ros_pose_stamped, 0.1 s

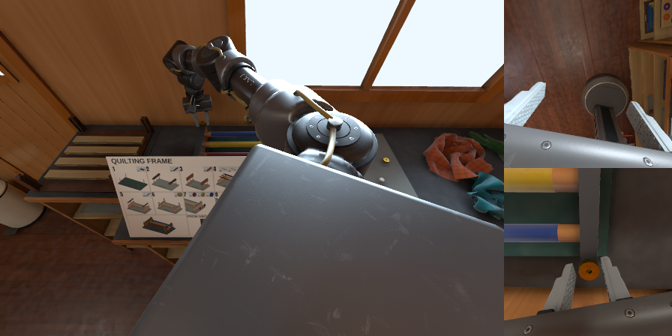R 583 -593 129, 0 0 -100, 77 63 0, 35. L 539 333 417, 0 0 -100, 0 -100 0, 110. Base. Head -64 53. Camera 83 -67 702, 26 -55 -80, -90 -44 0
right_pose: {position: {x: 0.5825, y: -0.5931, z: 0.1294}, orientation: {x: 0.429, y: 0.903, z: 0.000, w: 0.000}}
right_gripper: {position: 0.0351}
left_pose: {position: {x: 0.5388, y: 0.3334, z: 0.4173}, orientation: {x: 1.000, y: 0.000, z: 0.000, w: 0.000}}
left_gripper: {position: 0.1100}
base: {forward: 0.0000, left: 0.0000, turn_left: 0.000}
head: {pan: -1.120, tilt: 0.919}

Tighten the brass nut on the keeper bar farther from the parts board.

right_pose: {position: {x: 0.5829, y: -0.5932, z: 0.1301}, orientation: {x: 0.194, y: 0.981, z: 0.000, w: 0.000}}
left_pose: {position: {x: 0.5389, y: 0.3332, z: 0.4175}, orientation: {x: 1.000, y: 0.000, z: 0.000, w: 0.000}}
base: {forward: -0.0001, left: 0.0000, turn_left: 0.000}
